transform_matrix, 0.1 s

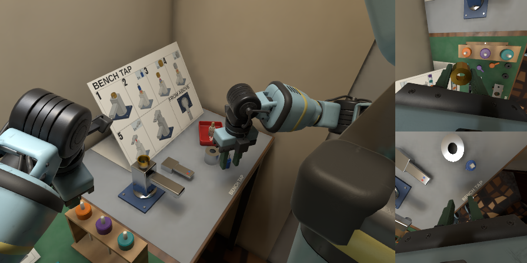R 384 -214 94, 0 1 -100, -36 -93 -1, 32. L 455 202 235, 32 -2 -95, -95 -1 -32, 41. Base. Camera 79 287 654, 52 -59 -62, -70 -71 9
right matrix: 0.934 -0.357 -0.001 0.384 -0.357 -0.934 0.009 -0.214 -0.004 -0.008 -1.000 0.094; gripper: 0.032
left matrix: 0.001 -0.948 0.317 0.455 -1.000 -0.010 -0.025 0.202 0.027 -0.317 -0.948 0.235; gripper: 0.041
base: 0.000 0.000 0.000

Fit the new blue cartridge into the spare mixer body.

right matrix: 0.973 -0.232 -0.002 0.397 -0.232 -0.973 0.009 -0.234 -0.004 -0.008 -1.000 0.095
left matrix: 0.001 -0.948 0.317 0.455 -1.000 -0.010 -0.024 0.202 0.026 -0.317 -0.948 0.235; gripper: 0.031
